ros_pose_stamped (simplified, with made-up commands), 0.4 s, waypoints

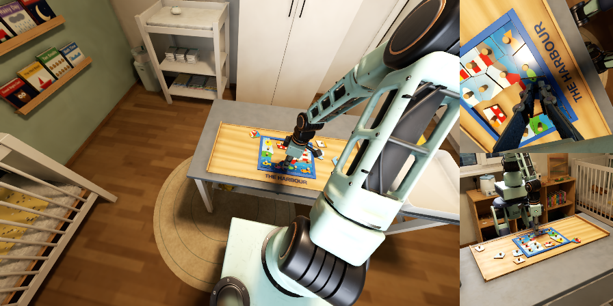R 434 -37 42, 0 0 -100, -96 27 0, 10. Base. Camera -10 149 727, 54 11 -83, 20 -98 0
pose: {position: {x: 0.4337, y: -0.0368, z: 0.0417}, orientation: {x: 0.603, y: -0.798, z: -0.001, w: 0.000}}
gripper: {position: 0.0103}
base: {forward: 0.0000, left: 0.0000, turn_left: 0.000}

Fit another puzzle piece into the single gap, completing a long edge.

pose: {position: {x: 0.4326, y: -0.0378, z: 0.0382}, orientation: {x: 0.603, y: -0.797, z: 0.000, w: 0.000}}
gripper: {position: 0.0000}
